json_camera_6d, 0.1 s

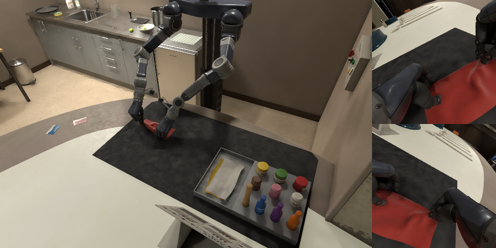R -274 -14 1423, 22 79 57, -52 59 -62, 0, tips 15 39 126, 16 52 126, 6 45 62, -10 43 56, -22 42 51. L -153 63 1390, -19 62 76, 54 -58 61, 24, tips 15 -20 124, 15 -73 125, 7 -44 74, -10 -41 66, -21 -40 59. Base. Camera 989, -4 -74 -67
{"right": {"position": [-0.274, -0.014, 1.423], "rotation": [0.828, 0.160, -0.538, -0.518, 0.588, -0.621], "gripper": 0.000, "thumb": [0.015, 0.039, 0.126], "index": [0.016, 0.052, 0.126], "middle": [0.006, 0.045, 0.062], "ring": [-0.010, 0.043, 0.056], "little": [-0.022, 0.042, 0.051]}, "left": {"position": [-0.153, 0.063, 1.390], "rotation": [-0.821, -0.526, 0.223, 0.538, -0.579, 0.613], "gripper": 0.024, "thumb": [0.015, -0.020, 0.124], "index": [0.015, -0.073, 0.125], "middle": [0.007, -0.044, 0.074], "ring": [-0.010, -0.041, 0.066], "little": [-0.021, -0.040, 0.059]}, "base": [0.000, 0.000, 0.000]}

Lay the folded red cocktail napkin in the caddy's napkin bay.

{"right": {"position": [-0.274, -0.013, 1.423], "rotation": [0.828, 0.160, -0.538, -0.518, 0.588, -0.621], "gripper": 0.000, "thumb": [0.017, 0.063, 0.117], "index": [0.021, 0.031, 0.117], "middle": [0.006, 0.045, 0.062], "ring": [-0.010, 0.043, 0.056], "little": [-0.022, 0.042, 0.051]}, "left": {"position": [-0.153, 0.062, 1.391], "rotation": [-0.821, -0.526, 0.224, 0.538, -0.579, 0.613], "gripper": 0.007, "thumb": [0.015, -0.031, 0.124], "index": [0.015, -0.063, 0.125], "middle": [0.007, -0.044, 0.074], "ring": [-0.010, -0.041, 0.066], "little": [-0.021, -0.040, 0.058]}, "base": [0.000, 0.000, 0.000]}
